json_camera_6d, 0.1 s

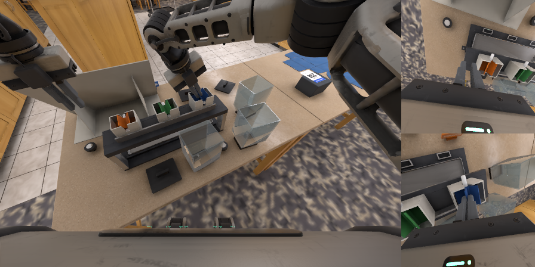R -10 -142 471, 37 38 85, 82 -57 -10, 2. L -329 -78 349, 1 58 82, 90 -36 25, 12. Base. Head 0 54. Camera 1291, 0 -58 -81
{"right": {"position": [-0.010, -0.142, 0.471], "rotation": [-0.443, -0.729, 0.522, 0.819, -0.566, -0.096], "gripper": 0.002}, "left": {"position": [-0.329, -0.078, 0.349], "rotation": [-0.443, -0.730, 0.521, 0.896, -0.365, 0.251], "gripper": 0.012}, "base": [0.000, 0.000, 0.000], "head": [0.000, 0.950]}

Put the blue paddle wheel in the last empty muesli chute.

{"right": {"position": [-0.010, -0.138, 0.477], "rotation": [-0.441, -0.730, 0.522, 0.821, -0.563, -0.095], "gripper": 0.000}, "left": {"position": [-0.329, -0.078, 0.349], "rotation": [-0.443, -0.730, 0.521, 0.896, -0.365, 0.251], "gripper": 0.012}, "base": [0.000, 0.000, 0.000], "head": [0.000, 0.949]}
